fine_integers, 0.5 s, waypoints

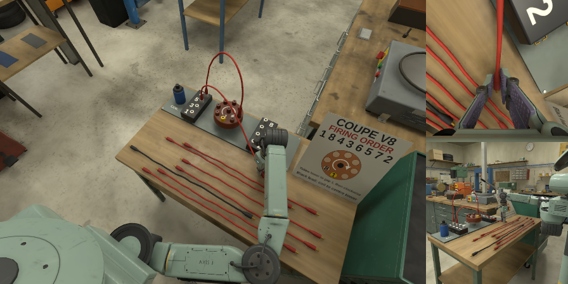R 714 -203 28, -2 -3 -100, 84 -55 0, 14. Base. Camera 320 -214 851, 42 27 -86, 53 -85 -1
71429,-20257,2753,27468,14841,-540,1375,0,0,0

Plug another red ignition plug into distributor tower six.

72105,-16315,11078,29137,11919,513,0,1,4,0
